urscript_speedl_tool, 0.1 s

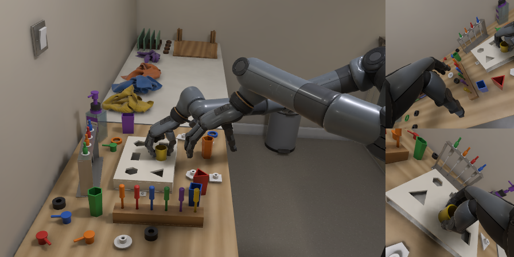R -71 694 1121, 1 100 2, -99 1 -10, 32, tips 17 21 123, 26 69 124, 6 69 124, -14 43 56. L 79 508 857, 0 100 0, 100 0 10, 96, tips 17 13 122, 29 -106 123, 6 -107 125, -18 -107 121. Base. Camera 764, 3 47 88, 100 -6 0

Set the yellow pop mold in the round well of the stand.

speedl(in_tool([0.000, 0.001, 0.023, 0.00, 0.00, 0.00]), a=5) # right
rq_move(210) # right
set_thumb([0.000, 0.000, 0.000]) # right
set_index([0.000, 0.000, 0.000]) # right
set_middle([0.000, 0.000, 0.000]) # right
set_ring([0.000, 0.000, 0.000]) # right
speedl(in_tool([0.000, 0.000, 0.000, 0.00, 0.00, 0.00]), a=5) # left
rq_move(0) # left
set_thumb([0.000, 0.000, 0.000]) # left
set_index([0.000, 0.000, 0.000]) # left
set_middle([0.000, 0.000, 0.000]) # left
set_ring([0.000, 0.000, 0.000]) # left
set_base([0.000, 0.000, 0.00])
